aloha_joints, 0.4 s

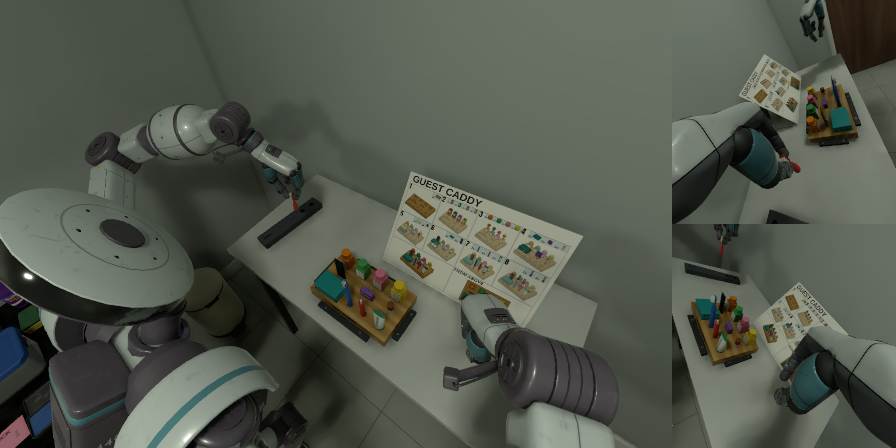R joints 87 114 -38 126 120 -57 -16, 494 -456 1031, 1 0 -100, 83 56 0, 4, tips 21 41 153, 24 76 155, 9 54 93. L joints 144 63 -87 124 109 -63 -2, 594 134 1041, 0 -2 -100, -43 90 -2, 0, tips 22 -44 152, 24 -72 154, 9 -54 83. Torso joints 279. Camera 221 -454 1634, 45 50 -74, 63 -76 -13
[2.518, 1.097, -1.519, 2.161, 1.910, -1.096, -0.035, 0.00, 0.022, -0.044, 0.152, 0.024, -0.072, 0.154, 0.009, -0.054, 0.083, 1.511, 1.988, -0.659, 2.207, 2.103, -0.990, -0.286, 0.04, 0.021, 0.041, 0.153, 0.024, 0.076, 0.155, 0.009, 0.054, 0.093, 0.279]

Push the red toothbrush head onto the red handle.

[2.663, 0.895, -1.509, 2.270, 1.644, -1.168, 0.710, 0.00, 0.023, -0.055, 0.149, 0.026, -0.062, 0.151, 0.009, -0.054, 0.080, 1.512, 1.987, -0.660, 2.205, 2.103, -0.990, -0.287, 0.03, 0.021, 0.040, 0.153, 0.023, 0.076, 0.155, 0.009, 0.054, 0.092, 0.278]
